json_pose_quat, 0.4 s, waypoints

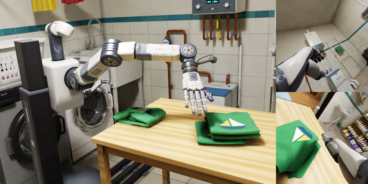R 250 -848 913, 0 0 -100, -60 -80 0, 17, tips 56 103 75, 26 135 106, 4 137 115, -16 135 108, -39 120 88. L 457 141 762, 85 -34 -41, -38 15 -91, 40, tips 15 -19 124, 21 -75 125, 4 -74 125, -13 -75 121, -27 -77 109. Base. Camera -594 -1581 1314, 58 77 -28, 78 -62 -7
{"right": {"position": [0.250, -0.848, 0.913], "rotation": [0.002, -0.948, 0.317, -0.001], "gripper": 0.017, "thumb": [0.056, 0.103, 0.075], "index": [0.026, 0.135, 0.106], "middle": [0.004, 0.137, 0.115], "ring": [-0.016, 0.135, 0.108], "little": [-0.039, 0.120, 0.088]}, "left": {"position": [0.457, 0.141, 0.762], "rotation": [0.304, -0.471, 0.696, -0.450], "gripper": 0.040, "thumb": [0.015, -0.019, 0.124], "index": [0.021, -0.075, 0.125], "middle": [0.004, -0.074, 0.125], "ring": [-0.013, -0.075, 0.121], "little": [-0.027, -0.077, 0.109]}, "base": [0.000, 0.000, 0.000]}

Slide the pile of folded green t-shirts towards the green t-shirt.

{"right": {"rotation": [0.002, -0.949, 0.317, -0.001], "gripper": 0.078, "thumb": [0.045, 0.011, 0.123], "index": [0.022, 0.111, 0.122], "middle": [0.004, 0.111, 0.125], "ring": [-0.013, 0.113, 0.120], "little": [-0.032, 0.111, 0.097]}, "left": {"gripper": 0.041, "thumb": [0.015, -0.018, 0.124], "index": [0.021, -0.074, 0.125], "middle": [0.004, -0.075, 0.125], "little": [-0.028, -0.076, 0.109]}}
